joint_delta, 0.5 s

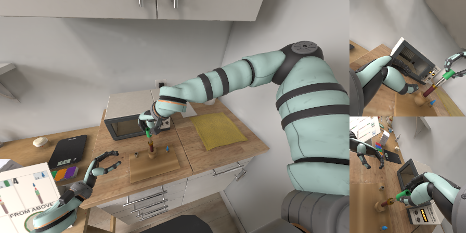R joints 111 57 -96 122 -124 52 -131, 433 -28 328, 1 3 -100, 77 64 3, 12, tips 12 28 105, 19 52 104, 3 52 103. L joints 2 48 -30 129 -4 -16 138, 401 110 249, 26 -96 -7, -97 -26 0, 33, tips 13 -16 104, 18 -62 106, 4 -62 105. Torso joints 296. Base. Camera 114 -26 673, 71 -24 -66, -30 -95 2

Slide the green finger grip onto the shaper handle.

R448477483503408492555488t500509498i499496499m501496499 L500500500500500500500501t500500500i500500500m500500500
